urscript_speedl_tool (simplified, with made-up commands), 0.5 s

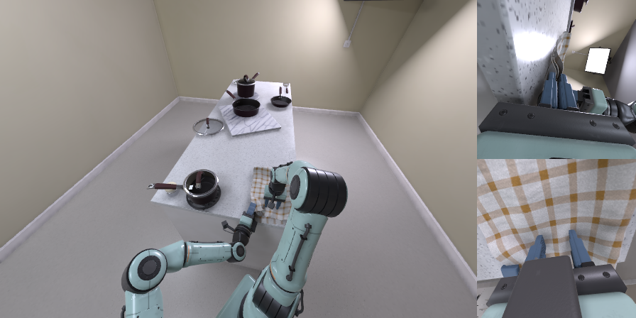R 165 707 410, 0 100 -1, 98 0 -20, 45. L 69 697 394, 37 13 92, 8 -99 11, 7. Camera 1623, 0 69 72, 100 0 0

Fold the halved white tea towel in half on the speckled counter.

right: speedl(in_tool([0.002, -0.002, -0.070, 0.00, 0.00, 0.00]), a=5)
right: rq_move(134)
left: speedl(in_tool([-0.002, 0.007, 0.000, 0.01, 0.00, 0.02]), a=5)
left: rq_move(255)
